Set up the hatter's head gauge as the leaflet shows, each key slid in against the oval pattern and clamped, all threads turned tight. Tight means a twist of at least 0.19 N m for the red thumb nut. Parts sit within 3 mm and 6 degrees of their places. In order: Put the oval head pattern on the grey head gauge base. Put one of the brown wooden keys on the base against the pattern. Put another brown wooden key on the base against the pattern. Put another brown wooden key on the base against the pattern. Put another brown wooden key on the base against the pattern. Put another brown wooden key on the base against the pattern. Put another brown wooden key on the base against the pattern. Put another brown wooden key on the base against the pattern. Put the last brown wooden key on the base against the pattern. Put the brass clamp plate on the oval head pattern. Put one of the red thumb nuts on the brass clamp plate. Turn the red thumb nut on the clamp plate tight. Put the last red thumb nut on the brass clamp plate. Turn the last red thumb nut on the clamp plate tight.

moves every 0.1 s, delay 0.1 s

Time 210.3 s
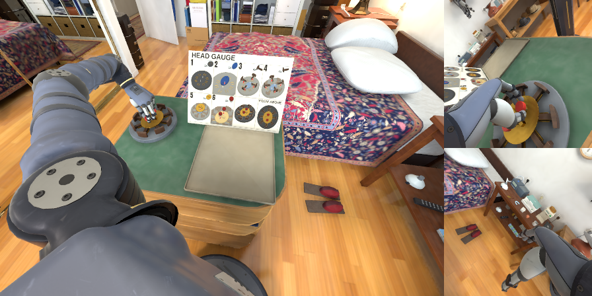C551 R618567290500600499597500524096t515488623i521606624m504606625r487607622l472604602e625528210 L417623391501600500414500551018t515469624i524437625m507436625r490457556l478458551e409556333

Lt500490498i499504499m500504499
L501499500500498501500t500498500i500501500m500501500
L501498500500494501500t500501500i500499500m500499500
L501498500499487500500t500502500i500497500m500497500
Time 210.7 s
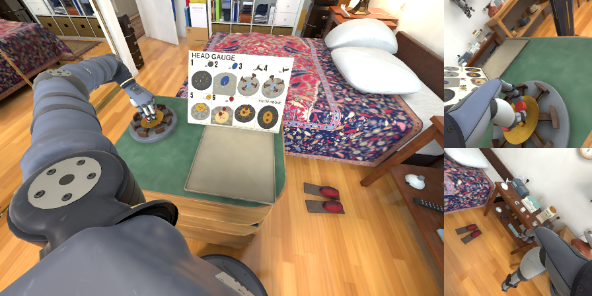C551 R618567290500600499597500524096t515488623i521606624m504606625r487607622l472604602e625528210 L417623392500600500414500550019t515470625i524437625m507436625r490457556l478458551e409556333

L500499500499470500500t500503500i500496500m500496500
L500500499500455501500t500503499i500496500m500496500
L499499498500448500500i500497500m500498500
Re500500500 L499498499501447499500r500500501l500500501e463499451
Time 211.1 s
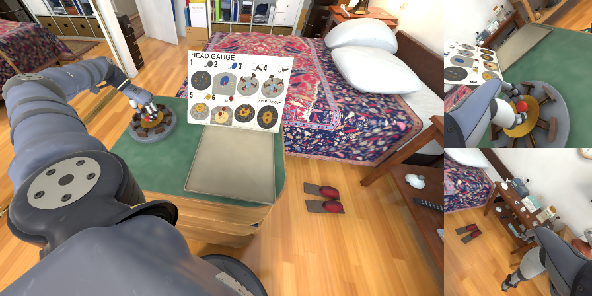C551 R618567290500600499597500524096t515488623i521606624m504606625r487607622l472604602e624528209 L417623391499600499401499511027t515474625i524433625m507432625r490457556l478458551e398555323

L500499499501449500500t500501500r500501504l500501503
L501501499500451500500r500501503
L500500500500457500500i500499500m500499500r500502506l501502505
L500499500501464500500r500501504l500500503
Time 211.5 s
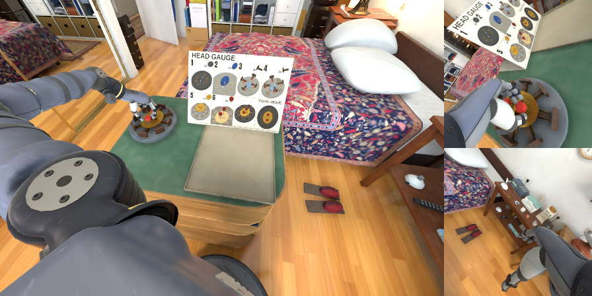C551 R618567290500600499597500524096t515488623i521606624m504606625r487607622l472604602e625528210 L418623391499600499421499439030t515476624i524431625m507431625r490458559l478459553e386553305

L500499500501468500500r500500504l500500503
L500500500501470500500r500500502l500500502
L500500500500472500500r500500502
L501500499500474500500r500500502l500500501e502491502
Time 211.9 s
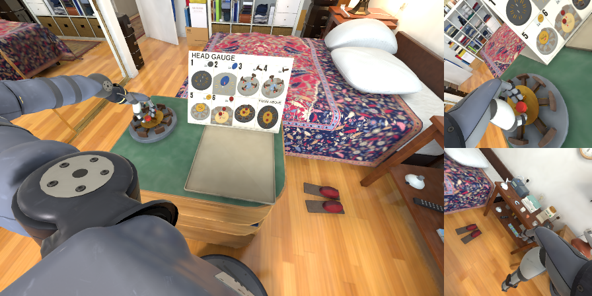C551 R618567290500600499597500524096t515488623i521606624m504606625r487607622l472604602e625528210 L417623392500600500460500408031t515476624i524430625m507430625r490459563l478460557e384545300

L501500499500474500500r500500502l500500501e499503499
L500500500500470500500e498516500
L499500501500463500500r500501501e500524505
L499499502501457501500l501501501
